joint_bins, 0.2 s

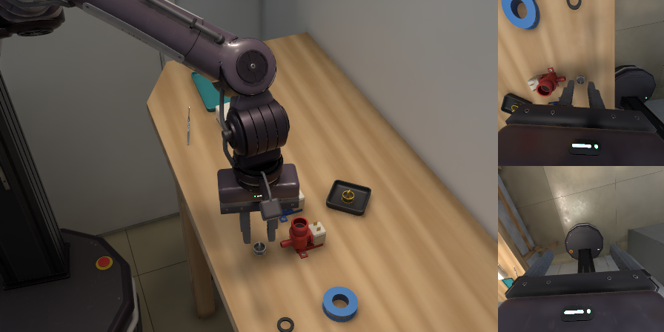R joints 147 10 -102 96 -84 55 173, 376 13 282, 0 0 -100, 0 -100 0, 110. L joints 127 7 126 92 48 36 162, 448 518 46, 0 0 -100, -14 -99 0, 26. Torso joints 639. Camera 997 386 709, -72 16 -68, 23 97 -2

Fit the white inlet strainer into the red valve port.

128 128 128 128 128 128 128 255 124 130 130 128 126 124 127 31 128
